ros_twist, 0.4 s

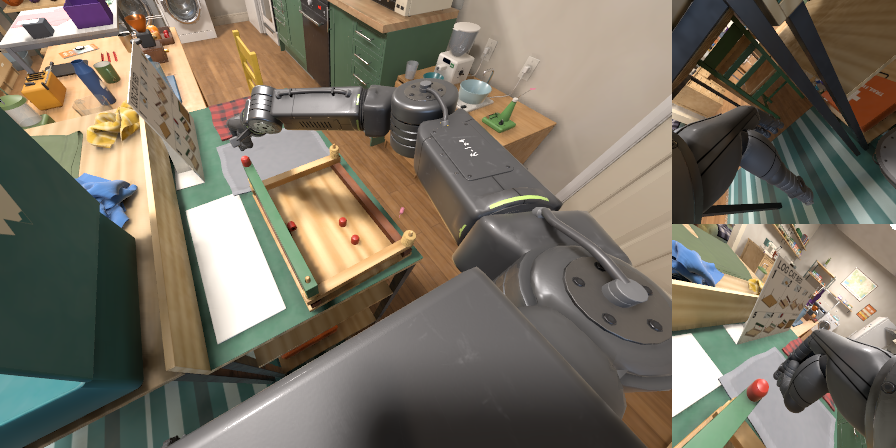R 699 -59 1023, 20 12 -97, 92 31 23, 0, tips 18 37 67, 15 39 104, 5 36 63, -9 34 56, -19 33 51. L 141 320 720, 0 0 -100, -100 0 0, 81, tips 13 10 103, 18 -89 104, 3 -90 105, -11 -90 102, -24 -88 86. Base. Camera 115 -32 1436, 50 -26 -83, -47 -88 0

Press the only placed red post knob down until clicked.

right_twist: {linear: {x: -0.015, y: 0.001, z: -0.010}, angular: {x: 0.10, y: -0.13, z: 0.00}}
right_gripper: {position: 0.000}
right_thumb: {thumb_x: 0.000, thumb_y: 0.000, thumb_z: 0.000}
right_index: {index_x: 0.000, index_y: 0.000, index_z: 0.000}
right_middle: {middle_x: 0.000, middle_y: 0.000, middle_z: 0.000}
right_ring: {ring_x: 0.000, ring_y: 0.000, ring_z: 0.000}
right_little: {little_x: 0.000, little_y: 0.000, little_z: 0.000}
left_twist: {linear: {x: 0.000, y: 0.000, z: 0.000}, angular: {x: 0.00, y: 0.00, z: 0.00}}
left_gripper: {position: 0.081}
left_thumb: {thumb_x: 0.000, thumb_y: 0.000, thumb_z: 0.000}
left_index: {index_x: 0.000, index_y: 0.000, index_z: 0.000}
left_middle: {middle_x: 0.000, middle_y: 0.000, middle_z: 0.000}
left_ring: {ring_x: 0.000, ring_y: 0.000, ring_z: 0.000}
left_little: {little_x: 0.000, little_y: 0.000, little_z: 0.000}
cmd_vel: {linear: {x: 0.000, y: 0.000}, angular: {z: 0.000}}
